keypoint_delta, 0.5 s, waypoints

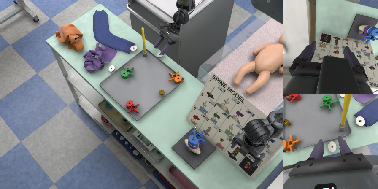R 0 1447 1162, -57 71 -42, -59 -1 80, 49. L 323 1268 478, 0 100 0, -68 0 73, 94. Base. Camera 1504, -6 85 52, 100 7 0

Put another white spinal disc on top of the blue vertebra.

R501537499483501524518502480 L500500500 B500500500
